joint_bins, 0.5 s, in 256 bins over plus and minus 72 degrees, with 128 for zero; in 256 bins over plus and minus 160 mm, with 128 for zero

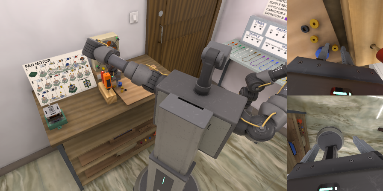R joints 127 15 -134 144 -43 -1 -156, 342 -180 914, 0 0 -100, 0 -100 0, 110. L joints 39 113 -73 108 -54 8 126, 188 680 851, 0 0 -100, -58 81 0, 38. Torso joints 679. Base. Camera -587 -133 1762, 61 42 -67, 58 -81 2

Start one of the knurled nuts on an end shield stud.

128 128 128 128 128 128 128 255 128 129 130 128 127 129 128 24 128 128 128 128
